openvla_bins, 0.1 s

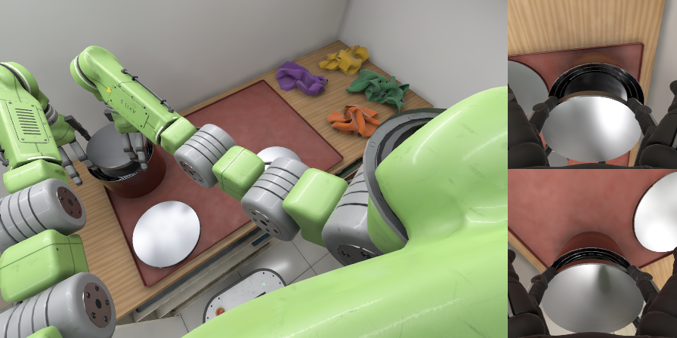R -327 -83 721, 2 50 86, 6 86 -50, 126, tips 18 -98 131, 18 101 130, -18 57 146, -18 -61 146. L -498 -44 695, -1 50 86, -46 -77 44, 126, tips 18 98 131, 18 -104 128, -18 -57 146, -18 59 147. Base. Head -30 60. Camera 780, 0 -50 -87

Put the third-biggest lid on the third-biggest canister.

124 130 133 128 128 128 255 128 128 128 128 128 128 128 128 128 128 128 128 125 129 134 128 128 128 255 128 128 128 128 128 128 128 128 128 128 128 128 128 128 128 128 128
